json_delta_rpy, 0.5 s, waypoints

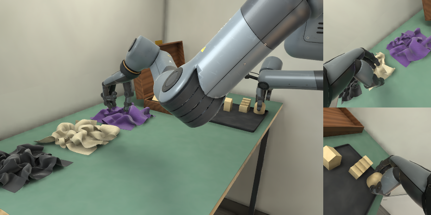R 268 -494 821, 0 0 -100, 21 -98 0, 39, tips 17 18 123, 26 74 124, 6 75 125, -13 41 58. L 607 71 909, 1 -2 -100, -100 -1 -1, 40, tips 17 -18 124, 26 -75 124, 6 -75 125, -13 -40 66. Base. Camera 42 745 1224, 48 -81 -34, -85 -52 4

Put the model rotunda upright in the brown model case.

{"right": {"position": {"x": 2.0, "y": 0.6, "z": 55.9}, "rotation": {"roll": -0.1, "pitch": 0.3, "yaw": 0.2}, "grip": 0.26, "thumb": {"thumb_x": 0.5, "thumb_y": 12.6, "thumb_z": -2.0}, "index": {"index_x": -0.5, "index_y": -5.5, "index_z": -0.6}, "middle": {"middle_x": 0.0, "middle_y": -8.1, "middle_z": -1.6}, "ring": {"ring_x": 0.0, "ring_y": 0.8, "ring_z": -1.2}}, "left": {"position": {"x": 0.0, "y": 0.1, "z": 0.0}, "thumb": {"thumb_x": -0.1, "thumb_y": -0.1, "thumb_z": 0.0}, "index": {"index_x": -0.1, "index_y": -0.1, "index_z": 0.0}, "middle": {"middle_x": 0.0, "middle_y": -0.1, "middle_z": 0.0}, "ring": {"ring_x": -0.1, "ring_y": -0.2, "ring_z": 0.0}}}
